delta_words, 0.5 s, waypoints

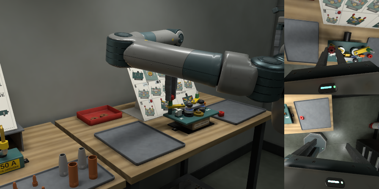R 698 178 1333, 0 100 0, 89 0 46, 128. L 130 358 1164, 0 100 0, 61 0 79, 30. Base. Camera 499, 0 29 96, 100 -1 0

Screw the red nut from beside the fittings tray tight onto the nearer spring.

R right 0 tipaway 0 L up 1 cw 69 close 29 B500500500
